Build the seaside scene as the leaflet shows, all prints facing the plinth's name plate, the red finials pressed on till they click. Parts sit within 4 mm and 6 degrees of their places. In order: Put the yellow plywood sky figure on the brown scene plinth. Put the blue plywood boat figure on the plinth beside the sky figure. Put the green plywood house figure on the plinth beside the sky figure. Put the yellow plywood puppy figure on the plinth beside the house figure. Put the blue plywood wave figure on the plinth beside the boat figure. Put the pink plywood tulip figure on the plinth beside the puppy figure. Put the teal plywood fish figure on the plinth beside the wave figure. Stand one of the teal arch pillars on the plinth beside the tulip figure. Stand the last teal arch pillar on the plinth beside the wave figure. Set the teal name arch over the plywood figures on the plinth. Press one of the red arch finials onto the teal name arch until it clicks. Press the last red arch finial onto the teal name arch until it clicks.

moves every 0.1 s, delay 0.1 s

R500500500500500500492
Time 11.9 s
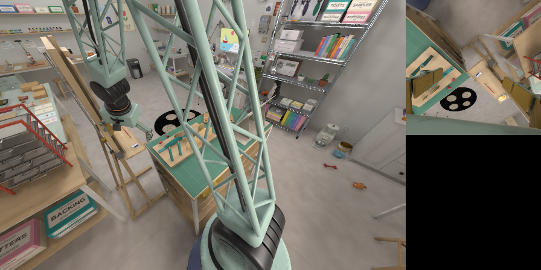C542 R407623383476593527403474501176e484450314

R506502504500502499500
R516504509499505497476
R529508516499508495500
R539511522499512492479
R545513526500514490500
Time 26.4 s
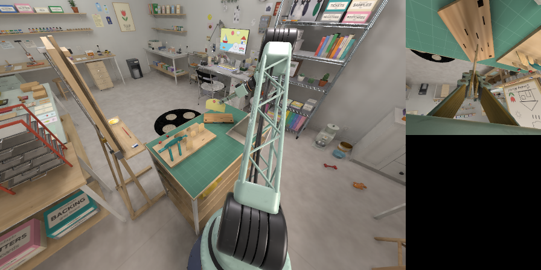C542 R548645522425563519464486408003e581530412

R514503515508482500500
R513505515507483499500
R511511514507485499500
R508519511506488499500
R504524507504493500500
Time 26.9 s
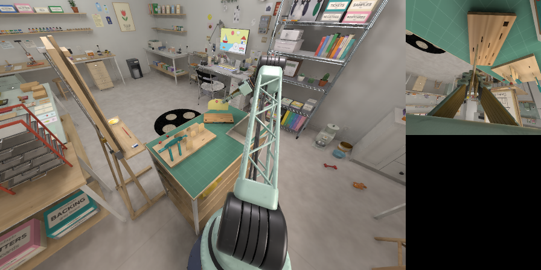C542 R555646528424564504492496400003e584551420

R501523503
R499517501
R500510501
R500505501
R500502500
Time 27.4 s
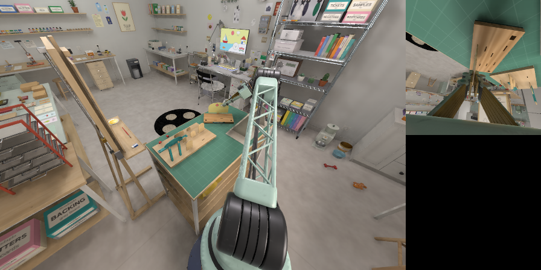C542 R556656530423564501498500400003e585563423

hold
hold
hold
R500490500
R500480499499500500500
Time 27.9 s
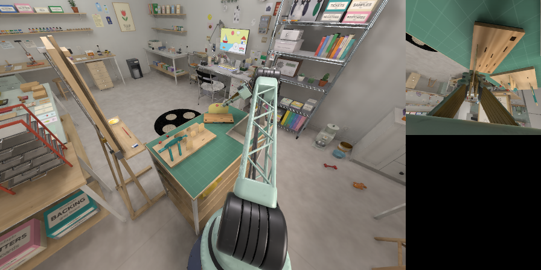C542 R556656530423564501498500400003e585562423

R500480494493500499500
R499489490487500499500
R499497488483499500500
R500498487482499501500
R500500488484499503500
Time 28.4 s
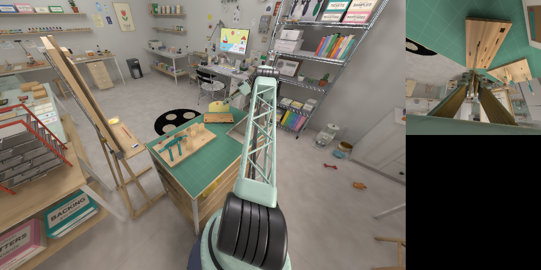C542 R556649527425566493497486401003e584565424

R499501489487499504500
R499506492491500504500
R499509494494500503500
R499509496
R500508498
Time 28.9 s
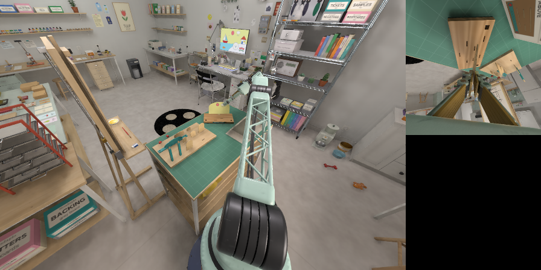C542 R556650523424562481497467406003e584587427

R500505499
R501502501500500501500
R500500500
hold
hold
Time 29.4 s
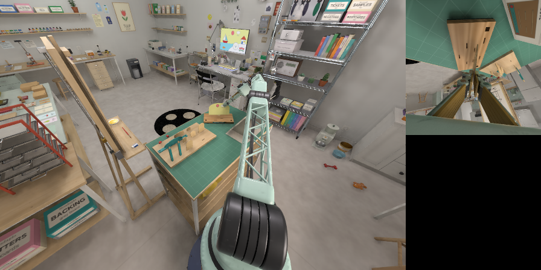C542 R556652523423561480498466406003e584593428

hold
R500490500
R500481501502500500500
R500484504506500499500
R501496508510500498500
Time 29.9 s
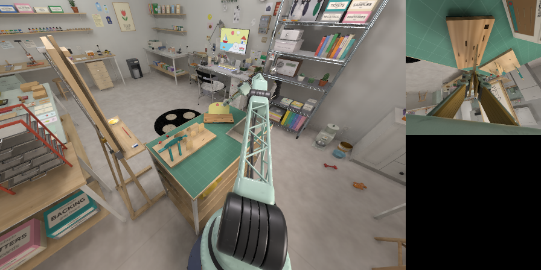C542 R556648523422560481498467405003e585585427

R501505512513500498500
R502507513517500498500
R502506513518501498500
R502507512516502499500
R502509509512502499500
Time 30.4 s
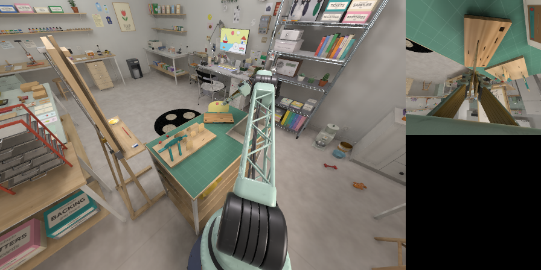C542 R556650528422562495499492400003e585566424

R501513505
R500512502
R499510501501500499500
R499505500
R500502500
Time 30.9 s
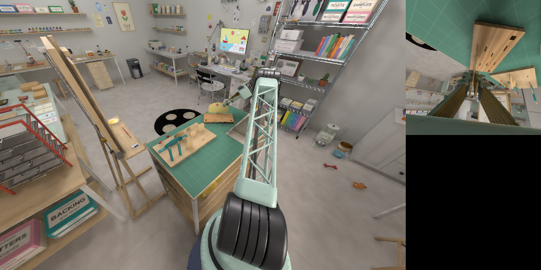C542 R556656530422563501498500400003e586564423

hold
hold
R500501500
R500503500
R501505499500501500500
R501504499
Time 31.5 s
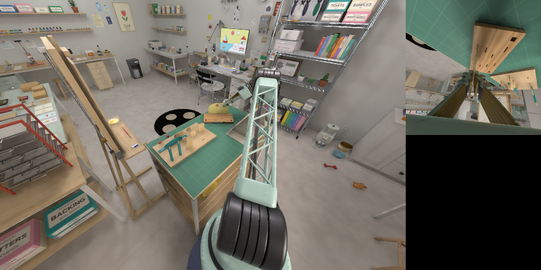C542 R556657530423563502498500400003e586564423

R501502499
R500502500
R500503500
R500503501
R500502500
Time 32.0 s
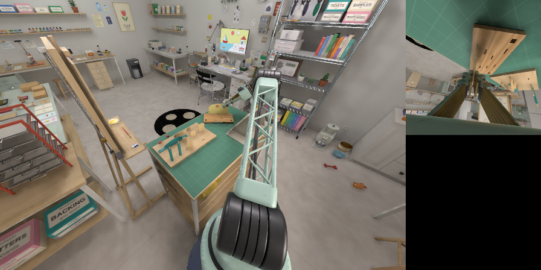C542 R556659530423563502497500400003e586564423

R500502500
R500502500
R500503500
R500504500
R500503500
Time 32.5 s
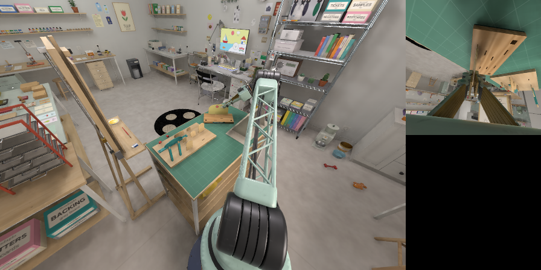C542 R556660530423563502497500400003e586565423

hold
hold
R500500500
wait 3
R500500500500500500510
R500500500500500500503
hold
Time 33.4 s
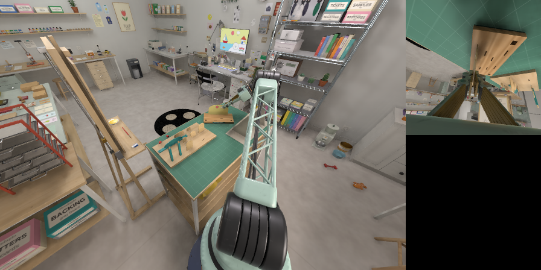C542 R556660530423563502497500400013e586565423

R500501500
R501501500
R502499500
R504494500
R509486500
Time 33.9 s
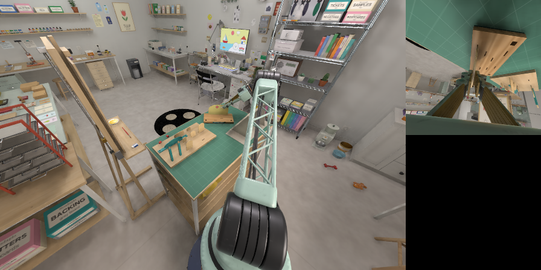C542 R557660530423563502497500400008e586565423

R513477498499501500500
R513468495496502500500
R506468489492504500500
R496481483487506500500
R487494479483508500505
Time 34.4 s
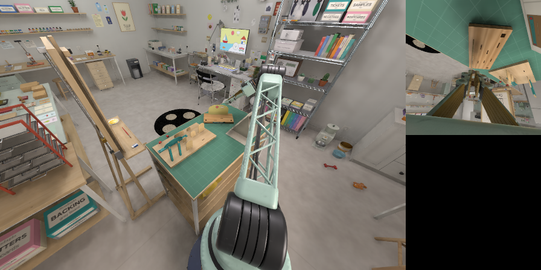C542 R560647526423564501491490401008e588555420

R483502477482509500500
R482502476482509499500
R483501476482509498500
R483502476481508498500
R482502475481508498500
